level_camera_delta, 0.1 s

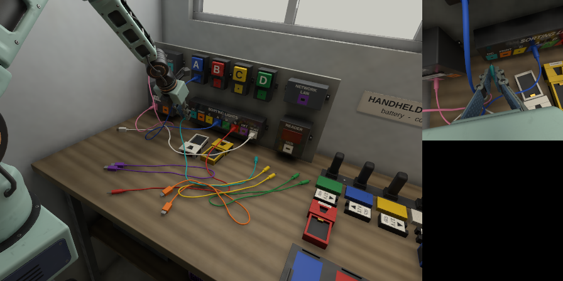R -71 423 886, 27 81 51, 88 0 -47, 11. Base. Camera 1307, 4 52 86, 100 -8 0

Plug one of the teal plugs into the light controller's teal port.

R501501502500500500489
